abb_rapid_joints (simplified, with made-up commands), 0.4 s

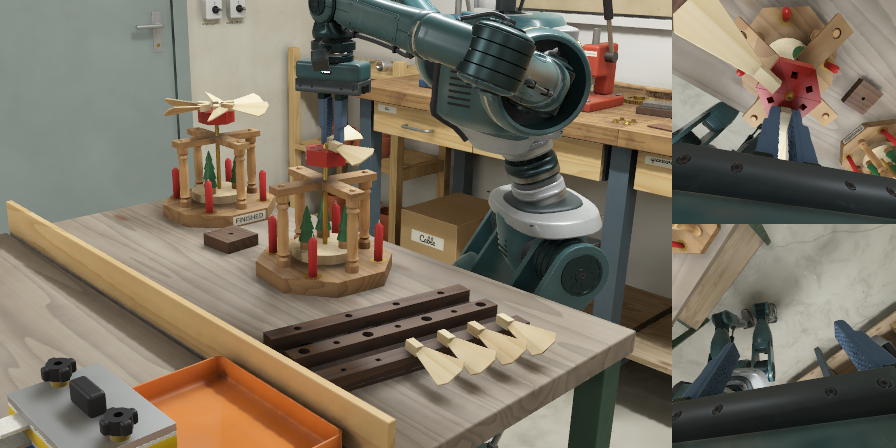R joints 160 66 -119 110 -52 115 -134, 304 -326 360, 0 0 -100, 0 -100 0, 110. L joints 113 56 -93 113 -72 100 111, 397 237 222, 0 0 -100, 81 -59 0, 11. Torso joints 363. Base. Camera 607 1489 500, -16 -93 -32, -99 17 1
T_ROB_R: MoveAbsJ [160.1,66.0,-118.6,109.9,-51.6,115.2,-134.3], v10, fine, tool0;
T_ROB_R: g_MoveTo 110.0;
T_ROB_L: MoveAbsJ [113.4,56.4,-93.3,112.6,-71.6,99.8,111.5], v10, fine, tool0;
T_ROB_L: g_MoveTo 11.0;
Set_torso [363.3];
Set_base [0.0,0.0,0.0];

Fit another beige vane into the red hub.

T_ROB_L: MoveAbsJ [113.3,56.4,-93.3,112.7,-71.6,99.7,111.5], v10, fine, tool0;
T_ROB_L: g_MoveTo 22.0;
Set_base [0.1,-0.1,0.0];
